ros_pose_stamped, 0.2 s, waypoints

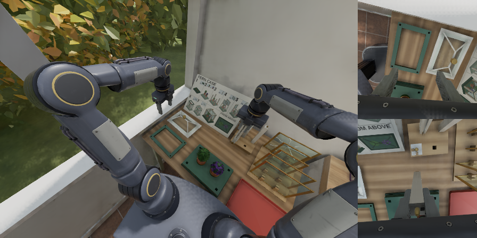R 501 -82 241, 0 0 -100, -24 -97 0, 19. L 402 318 285, 0 0 -100, 99 -12 0, 68. Base. Camera 40 38 740, 56 30 -77, 48 -88 0
right_pose: {position: {x: 0.5008, y: -0.0816, z: 0.2405}, orientation: {x: 0.993, y: -0.119, z: 0.001, w: 0.001}}
right_gripper: {position: 0.0193}
left_pose: {position: {x: 0.4020, y: 0.3183, z: 0.2851}, orientation: {x: 0.748, y: 0.664, z: 0.001, w: 0.002}}
left_gripper: {position: 0.0685}
base: {forward: 0.0000, left: 0.0000, turn_left: 0.000}

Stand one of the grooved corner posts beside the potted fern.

right_pose: {position: {x: 0.4709, y: -0.0328, z: 0.2469}, orientation: {x: 0.992, y: -0.123, z: 0.001, w: 0.001}}
right_gripper: {position: 0.0000}
left_pose: {position: {x: 0.4022, y: 0.3183, z: 0.2850}, orientation: {x: 0.748, y: 0.664, z: 0.001, w: 0.002}}
base: {forward: 0.0000, left: 0.0001, turn_left: 0.001}
